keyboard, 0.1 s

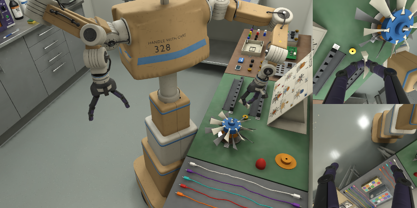R -232 642 757, 0 100 0, 91 0 43, 126, tips 0 -74 146, 0 74 147. L 403 888 1048, -27 96 10, -93 -23 -29, 0, tips 0 8 145, 0 -7 146. Base. Camera 1809, -5 63 77, 100 8 0

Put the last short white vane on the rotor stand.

L> a15 f1 s11 e9
